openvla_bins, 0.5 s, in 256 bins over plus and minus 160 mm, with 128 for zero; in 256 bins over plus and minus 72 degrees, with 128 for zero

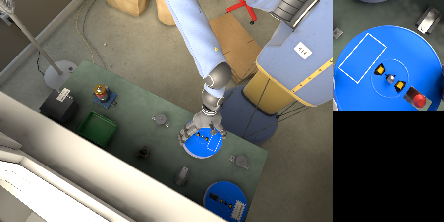R 164 121 918, -1 67 74, -99 8 -8, 152, tips 0 -98 172, 15 100 173, -15 102 172. Base. Camera 1742, 4 -36 -93

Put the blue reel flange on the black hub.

128 128 128 128 128 128 255 128 117 123 128 137 124 128 139 122 128 128 128
